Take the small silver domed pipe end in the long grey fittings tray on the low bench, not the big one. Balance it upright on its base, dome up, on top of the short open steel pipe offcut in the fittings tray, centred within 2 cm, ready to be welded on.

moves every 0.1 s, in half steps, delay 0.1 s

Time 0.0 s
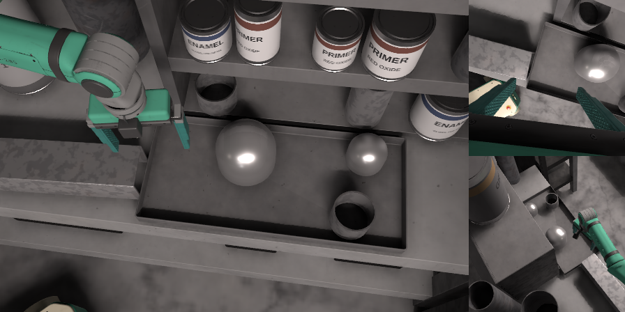C565 R452709348501600504600499503128e357629361

hold
R512502501502502499500
R529506502505506497500
R551510503509512496500
R573514505514516495500
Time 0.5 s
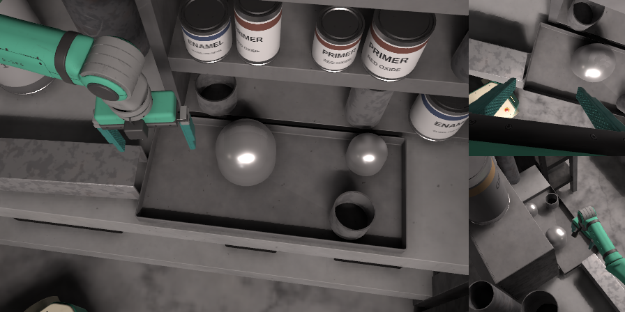C565 R458711349503600508600497498128e362630362

R592516504517520492500
R603518503519524491500
R609520505521526491500e588502495
R611522503521524491500e588502491
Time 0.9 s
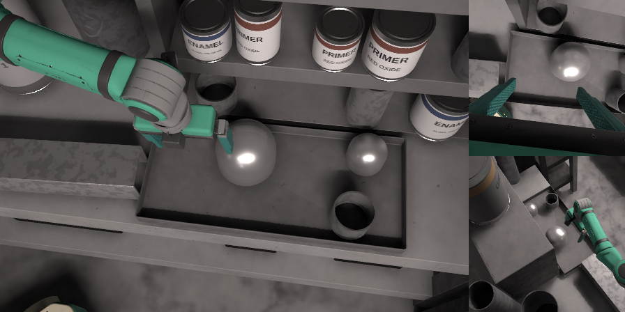C565 R479715350510598520598494481128e380631362

R609522503520524489500e582506487
R612522501520526489500
R612522501522526489500
R610524501522524489500
